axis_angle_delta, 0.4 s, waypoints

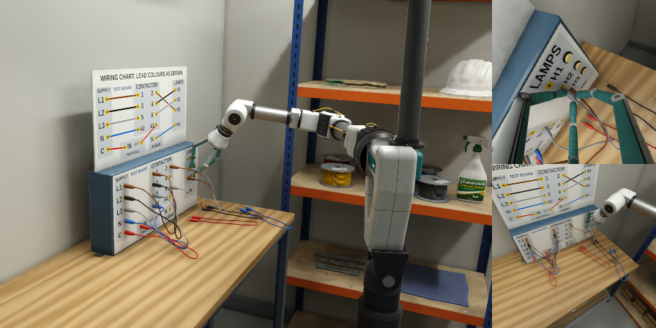R 652 -602 1033, 54 -21 -81, -80 15 -58, 19, tips 0 -23 200, 12 5 195, -12 5 196. Base. Camera 269 1229 1525, 10 -97 -24, -99 -11 5

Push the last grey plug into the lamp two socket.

position: -0.4 0.1 -0.2; rotation: 0.30 0.68 -0.67 0.8; gripper: 1.8; thumb: 0.0 0.0 0.0; index: 0.0 0.0 0.0; middle: 0.0 0.0 0.0
base: 0.0 0.0 0.0
